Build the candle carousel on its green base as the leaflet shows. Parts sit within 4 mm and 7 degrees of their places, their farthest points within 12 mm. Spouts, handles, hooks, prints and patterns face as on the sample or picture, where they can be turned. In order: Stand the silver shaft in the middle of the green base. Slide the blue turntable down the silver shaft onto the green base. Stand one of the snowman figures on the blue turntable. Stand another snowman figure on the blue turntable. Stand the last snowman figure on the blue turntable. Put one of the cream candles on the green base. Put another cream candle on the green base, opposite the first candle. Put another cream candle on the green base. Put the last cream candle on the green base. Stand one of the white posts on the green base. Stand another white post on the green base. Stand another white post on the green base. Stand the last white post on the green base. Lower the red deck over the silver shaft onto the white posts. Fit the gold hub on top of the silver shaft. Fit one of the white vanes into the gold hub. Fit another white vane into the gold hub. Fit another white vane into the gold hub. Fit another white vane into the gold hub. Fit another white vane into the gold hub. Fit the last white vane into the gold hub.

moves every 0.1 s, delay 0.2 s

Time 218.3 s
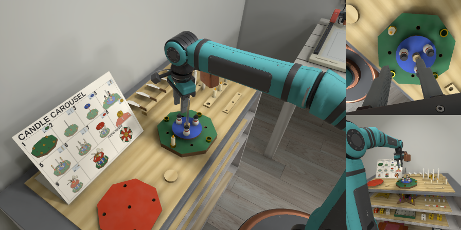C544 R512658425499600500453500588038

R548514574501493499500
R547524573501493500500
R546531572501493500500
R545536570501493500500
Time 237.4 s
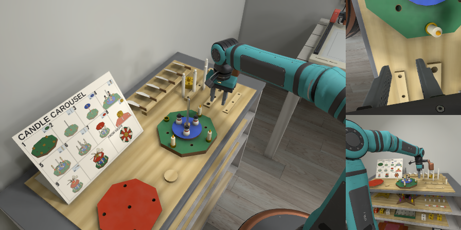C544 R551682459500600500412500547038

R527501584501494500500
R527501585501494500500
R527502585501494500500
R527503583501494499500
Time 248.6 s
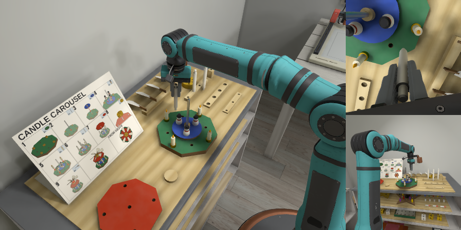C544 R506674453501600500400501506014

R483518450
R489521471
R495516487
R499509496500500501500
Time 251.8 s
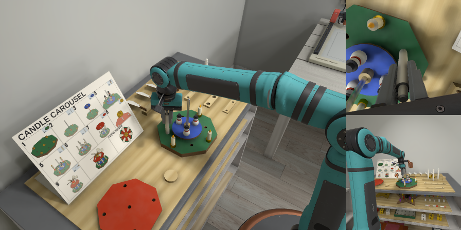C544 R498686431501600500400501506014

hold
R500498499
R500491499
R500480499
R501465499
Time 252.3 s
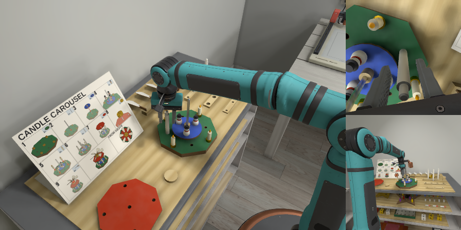C544 R498685431500600500400500506038

R501453500
R504451506
R508456516
R516468536
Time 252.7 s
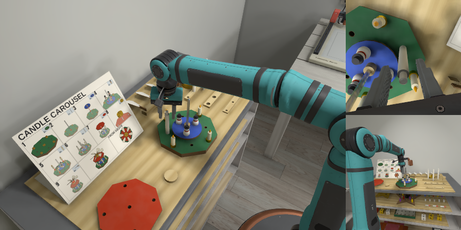C544 R498677431500600500400500506038

R525480556
R532490571
R536496579
R537500582
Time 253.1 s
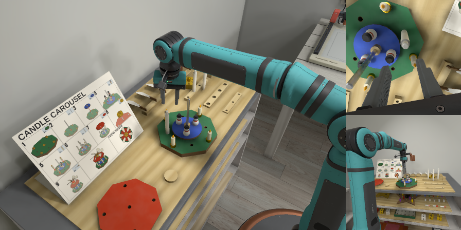C544 R502666439500600500400500506038

R538502582
R539503582
R539503582
R537502579
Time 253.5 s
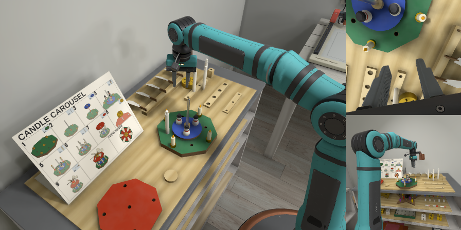C544 R513665465499600500400499506038

R534501573
R526504556
R518506537
R510506519
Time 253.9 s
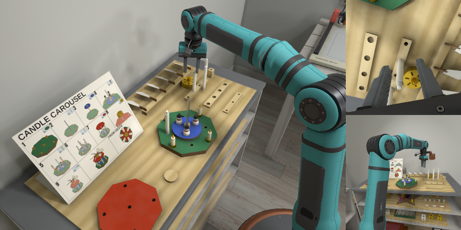C544 R525666490499600500400499506038

hold
hold
hold
hold
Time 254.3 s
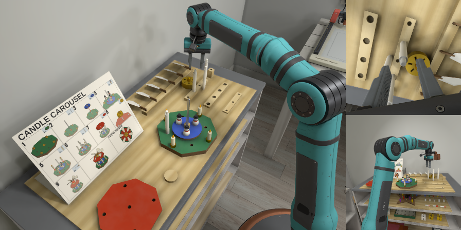C544 R529668500500600500400500506038

R500506498
R500515498
R500530499
R500542499
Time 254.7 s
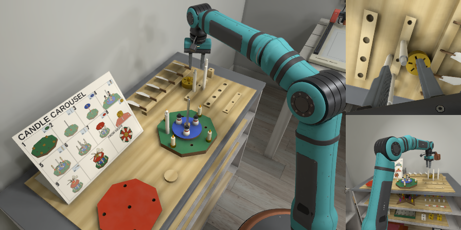C544 R529669500500600500400500506038

R500545499
R500540498
R501526498
R501514499
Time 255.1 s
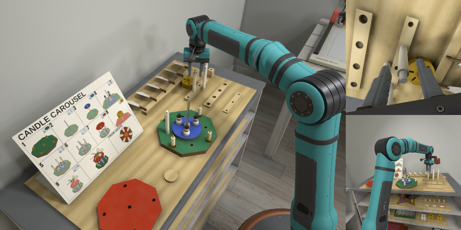C544 R529682500500600500400500506038

hold
R500500499500500500462
hold
hold
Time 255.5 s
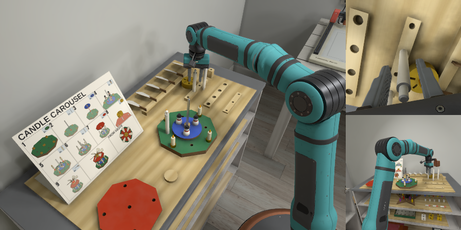C544 R529687500500600500400500506036

hold
R501497499
R501491499
R500482498
R499470495
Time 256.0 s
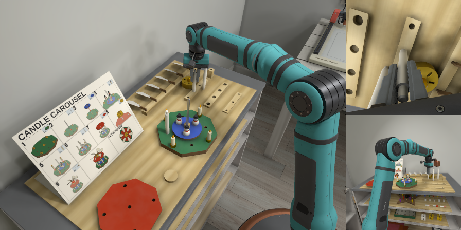C544 R529687500500600500400500506014

R497462489
R493463475
R488471459
R482483441
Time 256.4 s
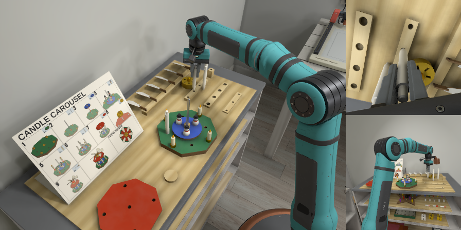C544 R529679498500600500400500506014

R478492428
R476497421
R475501420
R476507426
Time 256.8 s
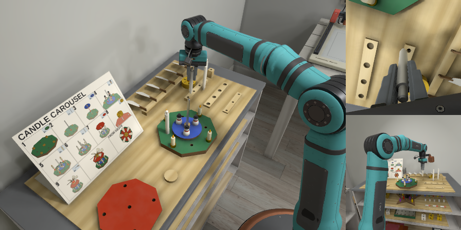C544 R523673481500600500400500506014

R479514436
R486519456
R492519474
R497514489
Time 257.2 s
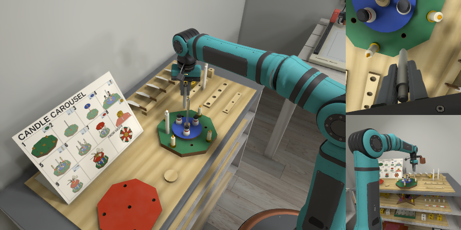C544 R516676458500600500400500506014

hold
hold
hold
hold
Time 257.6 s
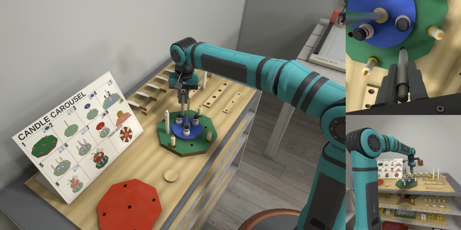C544 R514681454500600500400500506014

R501500499
R501501499
R501503499
R500505499
R500506499
R500507499
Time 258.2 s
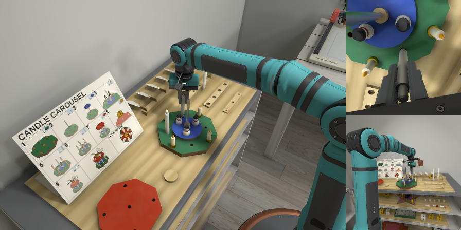C544 R514682454500600500400500506014

R501507499
R501508499
R500508499
R500509499
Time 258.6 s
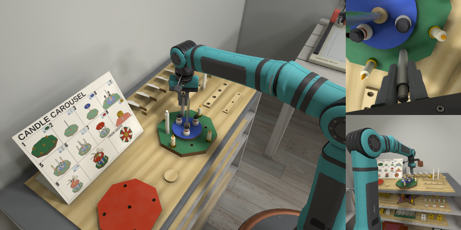C544 R514684454500600500400500506014

R500509499
R500510498
R500508498
hold
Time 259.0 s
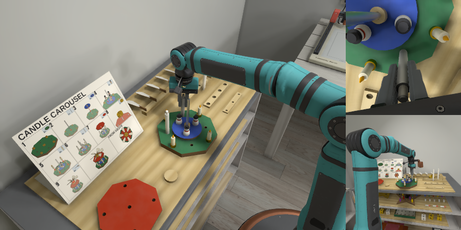C544 R514686454500600500400500506014

R500505499
R500502499
R500500499
R500498499
R500497498
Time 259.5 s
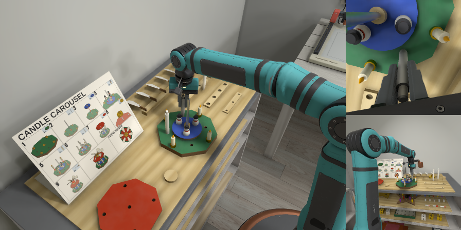C544 R514686454500600500400500506014

hold
hold
R501497498500500500523
hold
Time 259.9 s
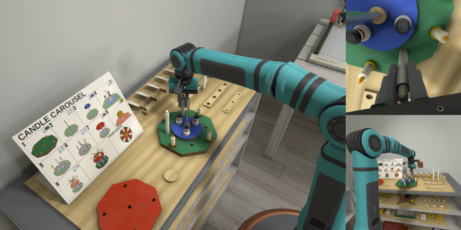C544 R514686454500600500400500506014

hold
hold
R500498500
R500491499
R500481499
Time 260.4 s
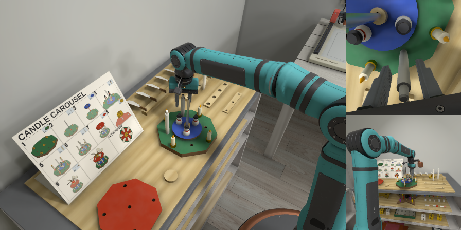C544 R514686454501600500400500506037

R500465499
R501452500
R504449506
R509452515
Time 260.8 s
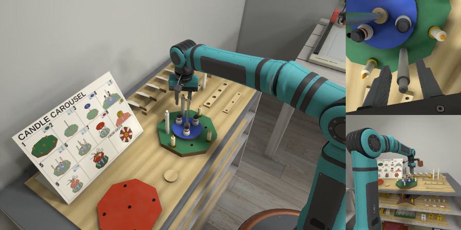C544 R514681454500600500400500506037

R518464533
R528475552
R536488567
R540497574
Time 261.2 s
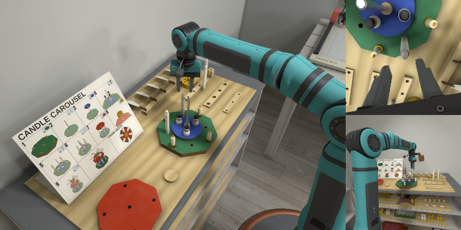C544 R516666458500600500400500506037

R542502577
R542505577
R540505574
R537506568
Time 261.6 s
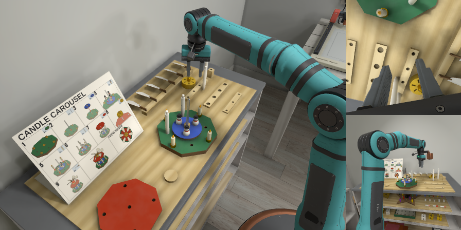C544 R528664480500600500400500506037

R528508552
R519510534
R509508517
R504504506
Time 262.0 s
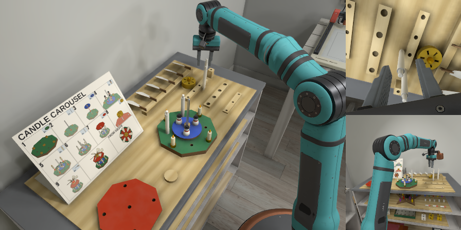C544 R540666503500600499400500506037

hold
hold
hold
R500506499
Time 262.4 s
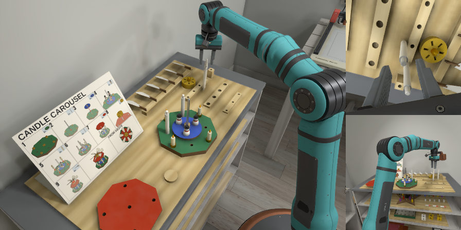C544 R542669507500600500400500506037

R500515499
R500530499
R500541499
R501544499
R501540499
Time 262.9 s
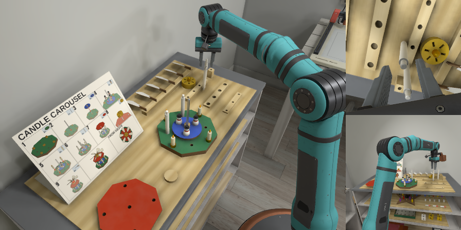C544 R542673507500600500400500506037

R501526499
R500514499
hold
R500501499500500501463
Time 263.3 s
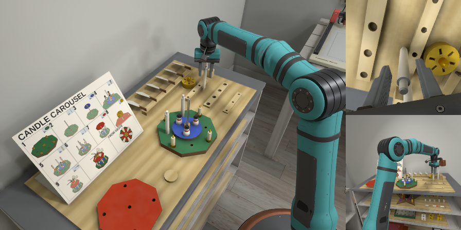C544 R542686507501600500400501506037

hold
hold
hold
R500497498
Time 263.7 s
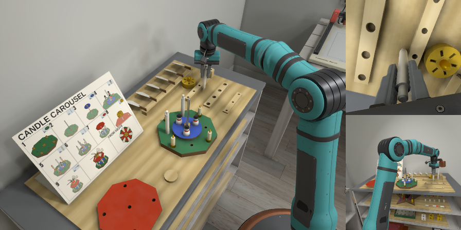C544 R542687507500600500400500506015

R500492498
R500486495
R500482484500498500500
R500481468500497500500
R499484448500494500500
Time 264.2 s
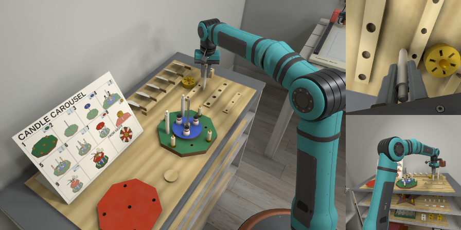C544 R542686507500600500400500506014

R499486432501493500500
R499490422500491500500
R498492417500491500500
R497493416500490500500
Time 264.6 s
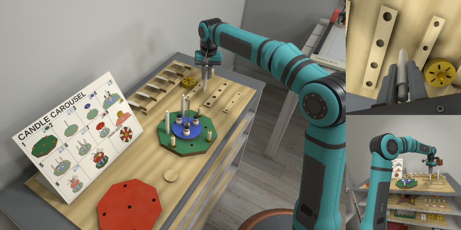C544 R541681495500600500400500501014

R496493416500490500500
R496493416500491500500
R495493417499492500500
R495495424499493500500
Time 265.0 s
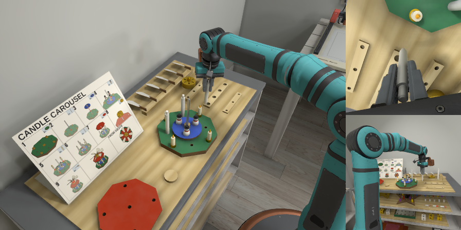C544 R540679469500600501400500491014

R495498436499494500500
R497504456
R498509475
R499509489
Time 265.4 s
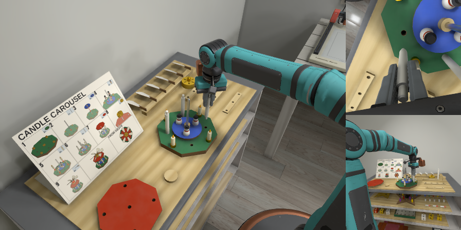C544 R539678445500600501402500483014

hold
hold
hold
hold
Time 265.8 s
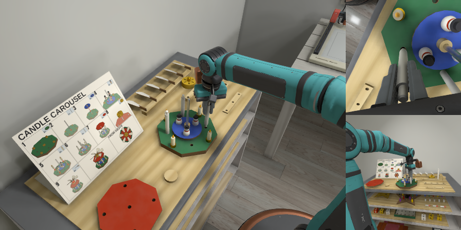C544 R538681438500600500402500481014

R501500499500499500500
R501501499
R501503499
R500505500
R500506500
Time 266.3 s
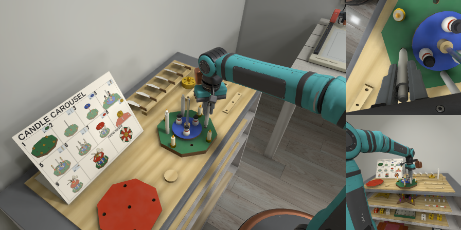C544 R538681438500600500402500480014

R500507500
R501507499
R501508499
R501508498
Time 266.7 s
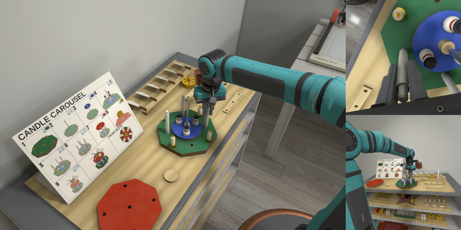C544 R538683439500600500402500480014

R500509498
R500510499
R500511499
hold
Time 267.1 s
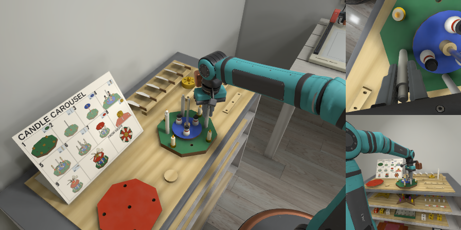C544 R538685439500600501402500480014

R501507499
R501505498
R501502499
R500500499
R500498499
